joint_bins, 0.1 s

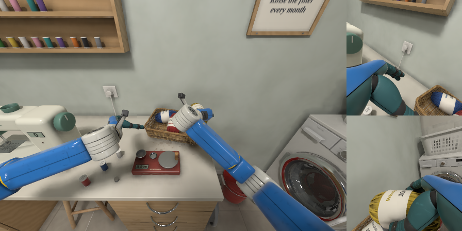R joints 47 19 -33 108 -20 -115 128, 651 -126 1000, 81 9 -58, 11 -99 -1, 57, tips 14 10 124, 21 81 125, 4 83 125. L joints 41 64 -38 138 17 -90 144, 570 182 1009, 71 -46 -53, -54 -84 0, 96, tips 15 12 123, 21 -105 125, 4 -106 125. Torso joints 534. Base. Head 0 34. Camera 142 0 1342, 82 0 -57, 0 -100 0

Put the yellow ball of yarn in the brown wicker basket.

135 114 132 102 116 129 133 114 128 128 128 128 128 128 128 128 128 128 128 128 128 128 128 128 255 128 128 128 128 128 128 128 128 128 128 128 128 128 128 128
